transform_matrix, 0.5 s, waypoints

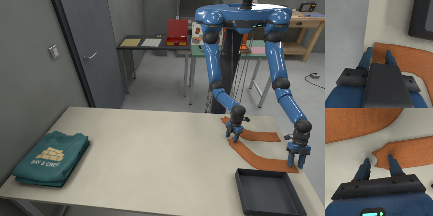R 612 -77 17, 3 3 -100, 83 56 4, 51. L 799 226 25, 50 -5 -87, -3 -100 4, 43. Base. Camera 1444 -433 907, -78 -9 -62, -9 100 -3
right matrix: -0.560 0.827 0.035 0.612 0.828 0.560 0.027 -0.077 0.003 0.044 -0.999 0.017; gripper: 0.051
left matrix: 0.867 -0.033 0.497 0.799 -0.009 -0.999 -0.051 0.226 0.498 0.040 -0.866 0.025; gripper: 0.043
base: 0.000 0.000 0.000

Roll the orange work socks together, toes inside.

right matrix: -0.566 0.824 0.034 0.614 0.825 0.565 0.027 -0.075 0.003 0.043 -0.999 0.015; gripper: 0.037
left matrix: 0.867 -0.033 0.497 0.799 -0.009 -0.999 -0.051 0.223 0.498 0.039 -0.866 0.023; gripper: 0.030
